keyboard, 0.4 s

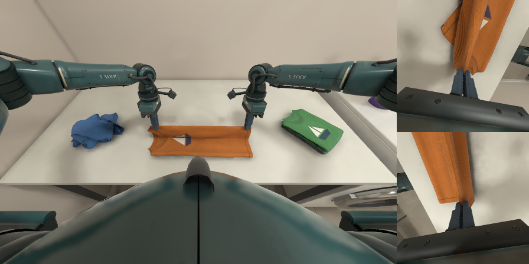R 207 426 361, 0 96 -28, 1 28 96, 3. L -179 427 363, 1 96 -27, 0 -27 -96, 4. Base. Head 0 52. Camera 1303, 0 79 62, 100 0 0

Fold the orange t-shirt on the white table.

R> f21 w18 k3 x3 L> f21 w18 k2 x3
